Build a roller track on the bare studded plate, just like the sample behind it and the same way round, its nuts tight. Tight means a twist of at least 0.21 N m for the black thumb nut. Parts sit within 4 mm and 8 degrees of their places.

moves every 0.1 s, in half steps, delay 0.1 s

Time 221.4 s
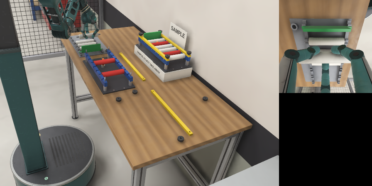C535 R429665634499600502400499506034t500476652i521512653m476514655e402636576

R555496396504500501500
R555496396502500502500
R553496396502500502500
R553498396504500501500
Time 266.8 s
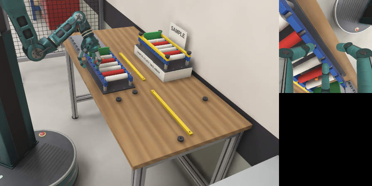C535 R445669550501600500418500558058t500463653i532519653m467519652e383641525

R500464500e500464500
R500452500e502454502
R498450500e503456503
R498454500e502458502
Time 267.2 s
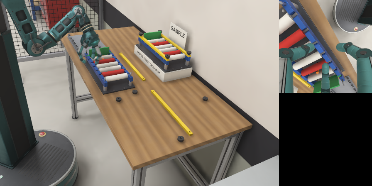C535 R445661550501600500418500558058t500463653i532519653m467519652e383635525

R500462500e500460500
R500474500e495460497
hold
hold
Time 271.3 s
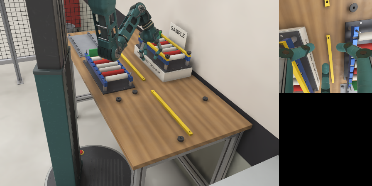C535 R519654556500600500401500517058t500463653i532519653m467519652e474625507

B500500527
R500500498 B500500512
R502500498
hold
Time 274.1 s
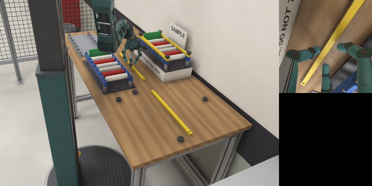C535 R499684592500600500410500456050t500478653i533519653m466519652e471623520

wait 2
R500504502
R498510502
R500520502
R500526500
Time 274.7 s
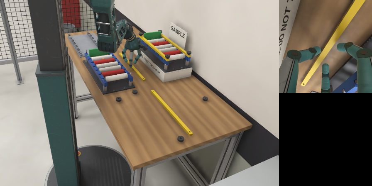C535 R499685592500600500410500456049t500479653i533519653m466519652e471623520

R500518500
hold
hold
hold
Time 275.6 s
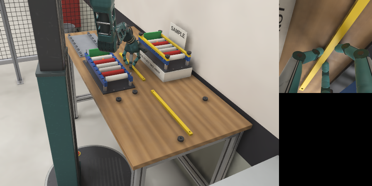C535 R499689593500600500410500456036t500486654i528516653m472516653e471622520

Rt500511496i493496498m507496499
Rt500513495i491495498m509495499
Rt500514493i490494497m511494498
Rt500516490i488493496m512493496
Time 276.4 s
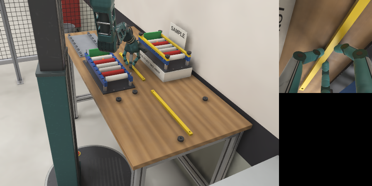C535 R499689593500600500410500456032t500488652i526515653m474515653e471622520

R500456498t500503500i498499499m501499498
R493432495t500505501
R484420485t500507500i497498498m502499497
R466424466t500511498i495497498m504498497
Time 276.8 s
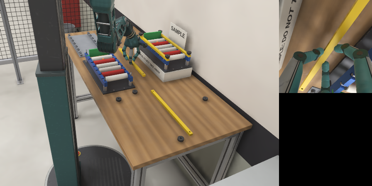C535 R498678592500600500410500456034t500487655i527515653m473516652e471623519

R450436449t500513495i494497498m506497498
R442450441t500515492i493496498m507496499
R442462441
R453474451
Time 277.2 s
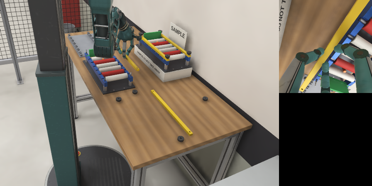C535 R487665581500600501410501456033t500488655i527515652m473515652e468625511

R464482465t500503496i498499500m503498501
R482492481t500501496i497498500m504498501
R494498493t500501496i495497500m505497500
R500500500t500506494i494496499m506496498
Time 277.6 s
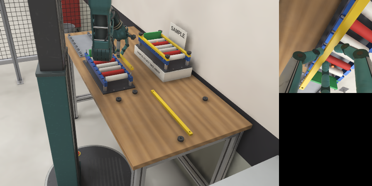C535 R481662574500600500410500456034t500486653i527515653m474515654e466626504

Rt500510495i493496499m507496497
Rt500514495i494496498m505497497
hold
R500506500497500507500t500505501i500500498m499500499
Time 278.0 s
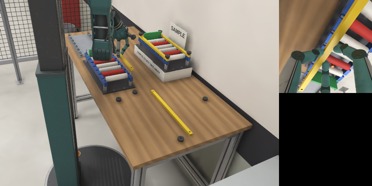C535 R481662574500600500410500456031t500487652i525514653m475514653e466626504

R500520502490500521500t500507501
R503524503489500523500t500510499i501501497
R503518503493500514500t500513496i500500498
R500514500t500515492m501499500
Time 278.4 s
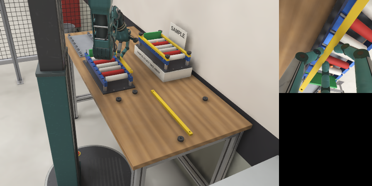C535 R481665575488599494411487456032t500487656i527515651m474515652e467626507

R498516498t500515491i497499501m502499501
R498512498
R498506498
Rt500502498i497498501m502499499
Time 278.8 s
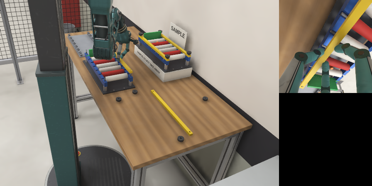C535 R481668575487599493411486457033t500488654i527516652m473515654e467626508

R500502500t500503497i496497501m503498498
Rt500505495i494497500m503498497
R500498500t500509494i493496500
R500490500t500512493i493496498m503498497
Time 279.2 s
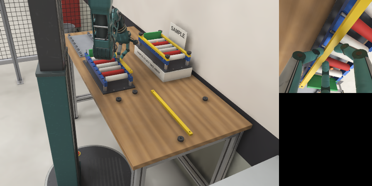C535 R480668575487599493411486457033t500486653i526515654m474515652e467626507

R502482500t500515494i492496497m504498498
R502478502
R500482500
Rt500503500i500500499m501499502
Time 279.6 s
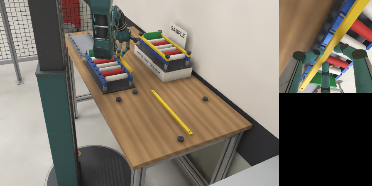C535 R481664575487599494411486457032t500487653i526515653m474515651e467625508

Rt500505499i499500498m502499502
Rt500508498m504498502
Rt500512496i498499497
R500502500505500493500t500514494i497498497m504498500
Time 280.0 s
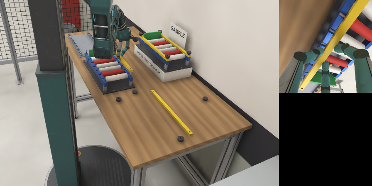C535 R480664575487599494411486457033t500487654i527515652m474515654e467625508

R498506498512500479500t500516492i496497498m504498499
R498508498511500475500
R498510498
R500512500
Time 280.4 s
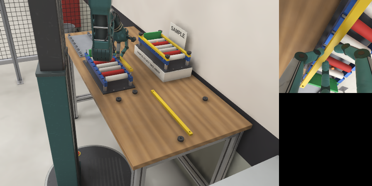C535 R480665575500600500410500456032t500488654i527515651m474515654e466626504

R500514500t500503497i497498502m500500498
R500512500500500500500t500505495i494497502m498501498
Rt500507494m497502498
Rt500511493i493496501m499501498
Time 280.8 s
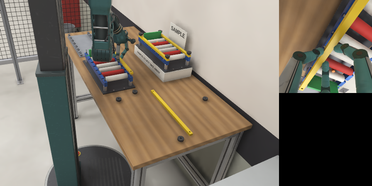C535 R481668575500600500410500456033t500486653i526515654m473515653e466626503

Rt500513493i493496498m501500498
Rt500515494i493496497m504498499
hold
R502496500
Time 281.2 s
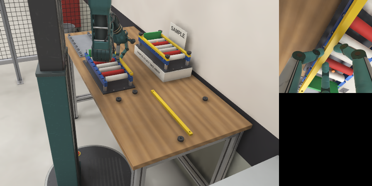C535 R480668575500600500410500456033t500488652i526515654m472516651e466626503

R500490500502498500500t500503500i500500497m505497501
R500482500t500505500i502501498m506496502
R500478500t500507499i502501498
R500482500t500511496i500500497m507496500
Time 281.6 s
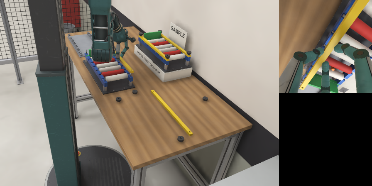C535 R480665575500600501410501456034t500487655i527516652m474515654e466626503

Rt500513493i497498498m508495497
Rt500515491i495497499m507496497
hold
Rt500502498i497498502m501500498
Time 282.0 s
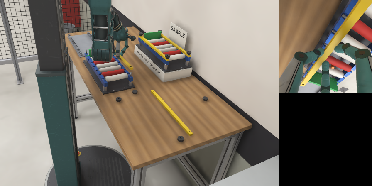C535 R480664575500600501410501455033t500488654i527516651m474515654e466626504

R502502500502500502500t500504497i495497502m499500498
R504506499511500504500t500506497i494496502m498501498
R504508499513498505500t500510495i492496500m500500497
R502510498t500512494i492495498m503498497
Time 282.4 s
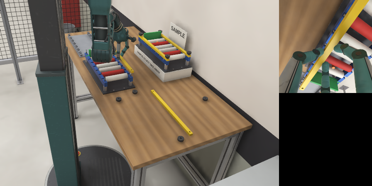C535 R481665575499600505411501455034t500487653i526515655m472516653e466626502

R500512498t500514494i493496497m506497498
R500514500
R500510502t500502501i502501498m505497502
R500506500t500502500i503502498m506496502
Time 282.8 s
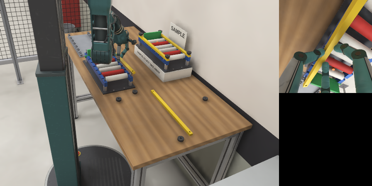C535 R481667575498600507411501455032t500489653i526515655m472516652e466626499

Rt500503499i505503498
Rt500504498i500500499m508496500
Rt500505496i497498499m508495497
R500496500i496498500m506497497
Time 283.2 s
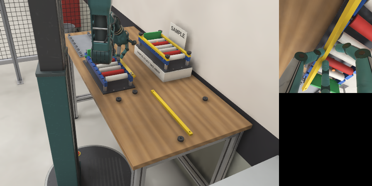C535 R481668575498600507411501455033t500489653i529517652m475515655e466626499

R500488500
R500482500
R500478500
R500482500500502500500
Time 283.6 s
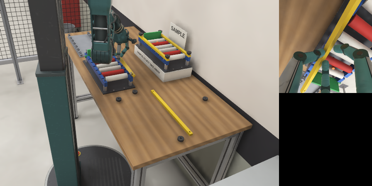C535 R481665575498600507411501454029t500490651i526515652m475514654e466626499

hold
hold
hold
R501504506495500507500
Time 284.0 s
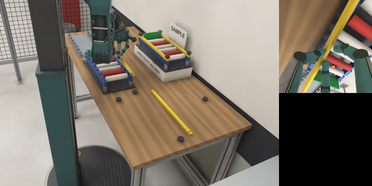C535 R481663575498600507411501455028t500490651i526515652m476514653e466626500

R502508510493500514500
R502510508494500510500
R501512504
R500512500
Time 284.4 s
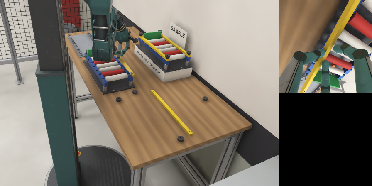C535 R481665576492600503411494455029t500490651i526515652m476514653e467626503

R500512498500502502500
R500508498
Rt500499502m498501498
Rt500500503m496502498
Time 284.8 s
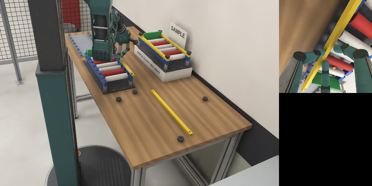C535 R481667576491600503411493455029t500490651i526515652m476514653e467626503

Rt500501502m494503498
Rt500504501m496502498
R498492498t500506498m499500499
R500486498t500502498m503499501
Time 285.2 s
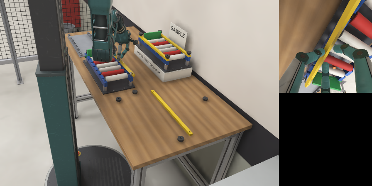C535 R481667576491600503411493455032t500490655i526515652m471517651e467626503

R500482500t500499498
R500488502m503498501
hold
hold
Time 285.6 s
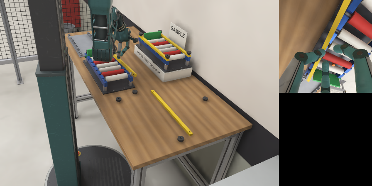C535 R481664576491600503411493455030t500490652i526515652m474515652e467626504

R518496517500500498500t500495500i494496500m506496500
R539492537499500494500t500483500i498499500m502499500
R557490555498500490500t500481500i503502500m497502500
R567488563496500491500t500479500i510506500m490506500
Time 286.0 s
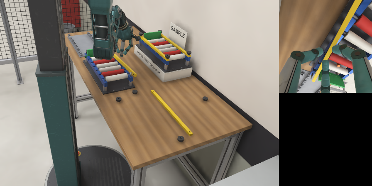C535 R486663581494600502411495455032t500481652i523513653m477513652e468625508

R562488558496502491500t500479500i514508500m486508500
R547490545498502492500t500484500i512507500m488507500
R523494524t500490500
R508498507502500498500
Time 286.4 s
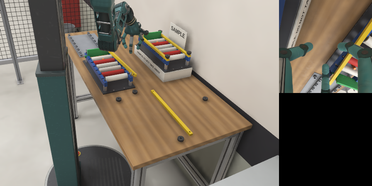C535 R498661592499600500410499456068t500457653i536521653m464521652e471622522

Ri502501500
R500500498
R497500497t500503500i497498500m502499500
R484506485495496507500t500505500i496497500m504498500
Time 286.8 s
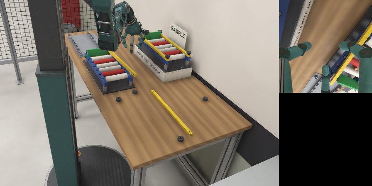C535 R499661592500600500410500456073t500455653i539522653m461522652e471622522

R469514468491492516500t500505500
R455520450489488527500t500505500i495497500m504498500
R444524440488486531500t500505500m504498500
R449522445490486529500t500501500i498499500m501499500
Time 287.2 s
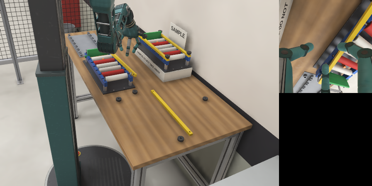C535 R490664584486599494414485451062t500461653i534519653m465520652e471623518

R463516459491490523500t500507498i491495497m509495498
R479510478495496513500t500501500i499499500m501499500
R492504493499498504500t500505499i495497499m505497499
Rt500498501i503502501m498501501
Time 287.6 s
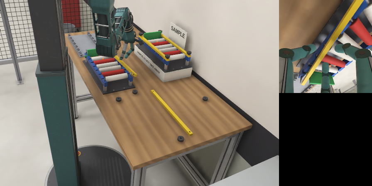C535 R483667577474596488420471447051t500466652i529517652m470517652e470624513

hold
Rt500509501i504502501
Rt500512500m498501500
Rt500512500m499501500
